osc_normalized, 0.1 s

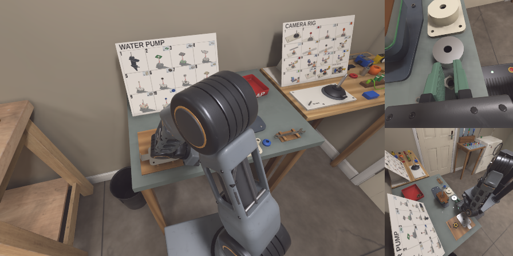R 367 -7 27, 1 -86 -50, -100 -1 1, 17. Base. Head -14 49. Camera 16 147 590, 64 -16 -75, -25 -97 0

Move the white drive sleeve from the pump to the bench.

[0.000, 0.000, 0.000, 0.000, 0.000, 0.000, 1.00, 0.000, 0.000, 0.000, 0.000, 0.000]
